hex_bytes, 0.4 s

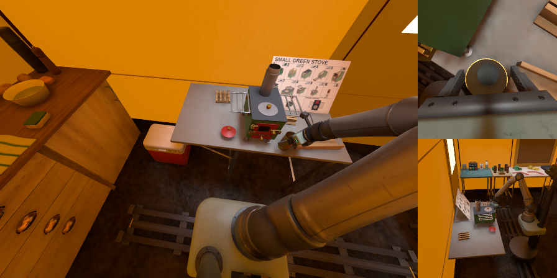R 408 607 412, -21 90 38, 88 0 47, 89. Base. Camera 668, 0 82 57, 100 0 0

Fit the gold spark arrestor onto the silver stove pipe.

8037FC81281980D8098EF800800800
